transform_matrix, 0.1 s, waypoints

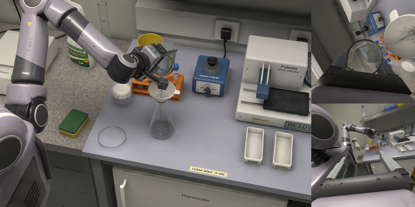R 295 -68 355, -17 98 -10, 98 16 -9, 94. L 342 553 248, 31 84 -45, -55 -23 -80, 74. Camera 580 -441 1102, -18 68 -71, 97 24 -2
right matrix: 0.072 0.983 -0.169 0.295 0.117 0.160 0.980 -0.068 0.990 -0.091 -0.103 0.355; gripper: 0.094
left matrix: 0.772 -0.554 0.311 0.342 -0.499 -0.226 0.836 0.553 -0.393 -0.801 -0.451 0.248; gripper: 0.074

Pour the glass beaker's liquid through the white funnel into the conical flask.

right matrix: 0.072 0.983 -0.170 0.295 0.117 0.161 0.980 -0.068 0.991 -0.091 -0.103 0.355
left matrix: 0.766 -0.566 0.305 0.342 -0.474 -0.177 0.862 0.551 -0.435 -0.805 -0.404 0.252; gripper: 0.067
